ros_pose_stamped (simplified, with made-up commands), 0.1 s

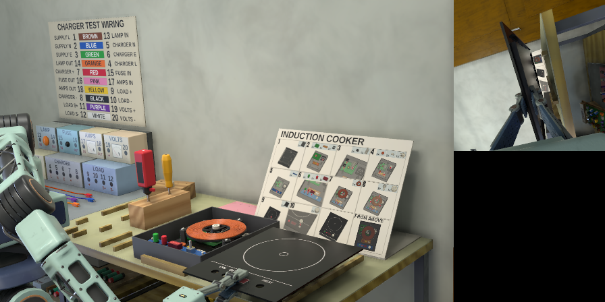R 203 -554 60, 99 -2 15, 15 0 -99, 8. Base. Camera -723 -1419 613, 71 67 -21, 67 -74 -7
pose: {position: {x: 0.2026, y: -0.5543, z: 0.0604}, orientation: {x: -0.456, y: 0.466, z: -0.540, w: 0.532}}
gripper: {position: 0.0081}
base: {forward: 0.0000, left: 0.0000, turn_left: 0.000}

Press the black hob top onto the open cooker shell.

pose: {position: {x: 0.2144, y: -0.5474, z: 0.0896}, orientation: {x: -0.458, y: 0.456, z: -0.540, w: 0.540}}
gripper: {position: 0.0000}
